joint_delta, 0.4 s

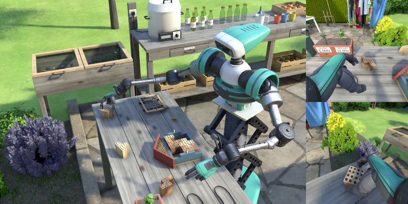R joints 35 48 -7 61 33 -50 62, 610 -599 63, 45 23 -86, 43 -90 -1, 75, tips 15 2 124, 23 92 126, 7 92 125, -10 40 66, -21 39 60. L joints 46 55 -31 81 87 -56 16, 605 300 147, 1 -58 -81, -100 -1 -1, 73, tips 15 -2 124, 24 -90 125, 6 -91 125, -10 -40 66, -21 -39 60. Torso joints 278. Base. Camera 1414 1174 1263, -48 -71 -52, -82 57 -4

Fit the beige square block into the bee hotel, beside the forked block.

R500497499494498506499493t500505500i500498500m500496500l500500500 L500500500500500500500501t500500500i500500500m500500500r500500499l500500500 B500500500
